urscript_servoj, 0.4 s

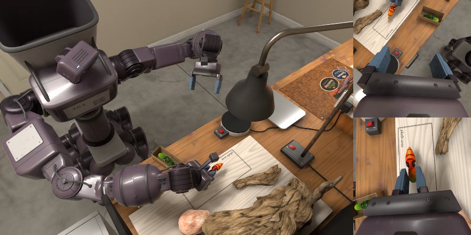R joints 108 18 -60 57 -77 57 -42, 756 237 77, -4 74 -67, 100 8 2, 19. L joints 9 79 54 125 -69 83 -26, 517 398 226, 47 -52 -72, -84 -51 -18, 94. Torso joints 126. Camera 1031 -67 882, -54 34 -77, 57 82 -3
servoj([1.8901, 0.3068, -1.0545, 0.9965, -1.3469, 0.9991, -0.7329]) # right
rq_move(203) # right
servoj([0.1624, 1.3709, 0.9501, 2.1819, -1.2026, 1.4446, -0.4602]) # left
rq_move(0) # left
set_torso([0.126])

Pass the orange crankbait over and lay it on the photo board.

servoj([1.8577, 0.2953, -1.0784, 0.9726, -1.3736, 0.9508, -0.6896]) # right
rq_move(217) # right
servoj([0.1625, 1.3709, 0.9495, 2.1811, -1.2024, 1.4451, -0.4615]) # left
